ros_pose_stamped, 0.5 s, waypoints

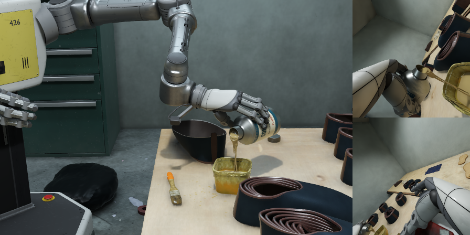R 626 -197 297, 37 86 -35, 92 -39 3, 104, tips 9 -10 133, 25 112 135, 7 113 135, -11 113 131. L 809 340 147, 43 57 -70, -85 -2 -53, 71, tips 12 -9 134, 25 -95 135, 7 -96 135, -11 -95 131. Camera 1698 -729 644, -70 63 -32, 68 74 -3
right_pose: {position: {x: 0.6261, y: -0.1968, z: 0.2972}, orientation: {x: -0.679, y: -0.464, z: -0.481, w: 0.304}}
right_gripper: {position: 0.1037}
right_thumb: {thumb_x: 0.0088, thumb_y: -0.0099, thumb_z: 0.1331}
right_index: {index_x: 0.0249, index_y: 0.1122, index_z: 0.1349}
right_middle: {middle_x: 0.0065, middle_y: 0.1127, middle_z: 0.1354}
right_ring: {ring_x: -0.0114, ring_y: 0.1131, ring_z: 0.1314}
left_pose: {position: {x: 0.8085, y: 0.3396, z: 0.1470}, orientation: {x: -0.713, y: 0.586, z: 0.018, w: 0.386}}
left_gripper: {position: 0.0705}
left_thumb: {thumb_x: 0.0118, thumb_y: -0.0089, thumb_z: 0.1339}
left_index: {index_x: 0.0253, index_y: -0.0950, index_z: 0.1355}
left_middle: {middle_x: 0.0069, middle_y: -0.0962, middle_z: 0.1353}
left_ring: {ring_x: -0.0111, ring_y: -0.0946, ring_z: 0.1314}

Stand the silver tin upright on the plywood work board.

right_pose: {position: {x: 0.6259, y: -0.1966, z: 0.2975}, orientation: {x: -0.679, y: -0.464, z: -0.481, w: 0.303}}
left_pose: {position: {x: 0.8081, y: 0.3427, z: 0.1414}, orientation: {x: -0.750, y: 0.581, z: -0.049, w: 0.311}}
left_gripper: {position: 0.0561}
left_thumb: {thumb_x: 0.0148, thumb_y: -0.0461, thumb_z: 0.1274}
left_index: {index_x: 0.0237, index_y: -0.0754, index_z: 0.1340}
left_middle: {middle_x: 0.0066, middle_y: -0.0836, middle_z: 0.1335}
left_ring: {ring_x: -0.0113, ring_y: -0.0903, ring_z: 0.1313}
